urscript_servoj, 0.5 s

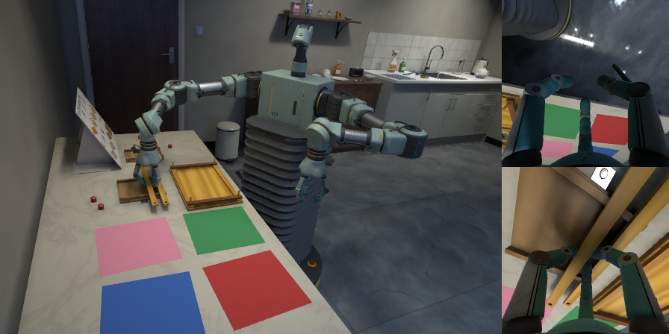R joints 86 33 -101 66 119 -91 -90, 610 -269 33, 0 0 -100, -87 50 0, 21, tips 0 -21 147, 14 11 145, -14 11 144. L joints 87 64 -88 128 124 -109 24, 380 297 117, 0 0 -100, -26 97 0, 42, tips 0 29 147, 25 -15 147, -25 -14 147. Torso joints 341. Base. Camera 1347 702 693, -75 -51 -43, -59 80 9
servoj([1.4966, 0.5760, -1.7554, 1.1500, 2.0726, -1.5936, -1.5714]) # right
rq_move(217) # right
set_thumb([0.000, -0.021, 0.147]) # right
set_index([0.014, 0.011, 0.145]) # right
set_middle([-0.014, 0.011, 0.144]) # right
servoj([1.5157, 1.1239, -1.5358, 2.2356, 2.1563, -1.9084, 0.4149]) # left
rq_move(180) # left
set_thumb([0.000, 0.029, 0.147]) # left
set_index([0.025, -0.015, 0.147]) # left
set_middle([-0.025, -0.014, 0.147]) # left
set_torso([0.341])
set_base([0.000, 0.000, 0.0000])

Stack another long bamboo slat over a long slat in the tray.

servoj([1.6386, 0.6511, -1.8100, 1.5687, 2.1175, -1.6405, -1.2224]) # right
rq_move(242) # right
set_thumb([0.000, -0.017, 0.145]) # right
set_index([0.015, 0.009, 0.145]) # right
set_middle([-0.015, 0.009, 0.144]) # right
servoj([1.5199, 1.1242, -1.5358, 2.2358, 2.1613, -1.9109, 0.4161]) # left
set_index([0.024, -0.015, 0.147]) # left
set_torso([0.339])
set_base([0.000, 0.000, -0.0003])
